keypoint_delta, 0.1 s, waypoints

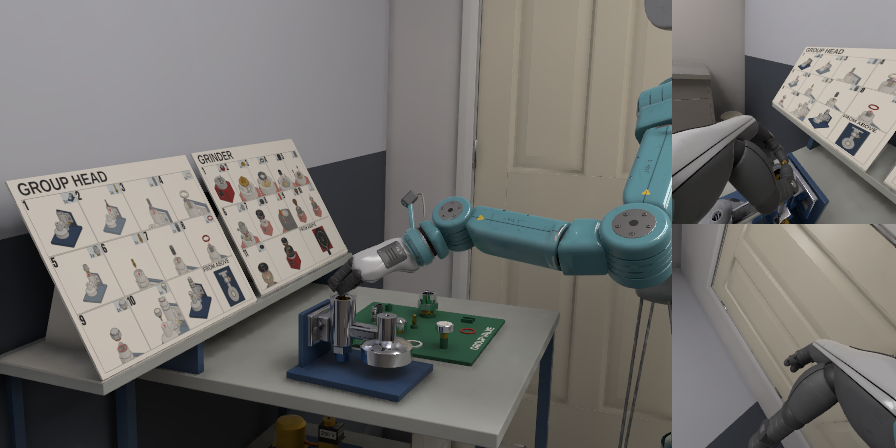R 793 122 1955, -94 1 34, 31 -32 89, 96, tips 15 -12 123, 21 106 124, 4 106 125. L 8 340 1224, -59 65 48, 63 0 77, 0, tips 18 -36 106, 19 -54 108, 7 -44 68. Base. Camera 485, 0 19 98, 100 -1 0

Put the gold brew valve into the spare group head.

R500500500 L500506500503501504497501497t501496498i500502499m500500500 B500500500
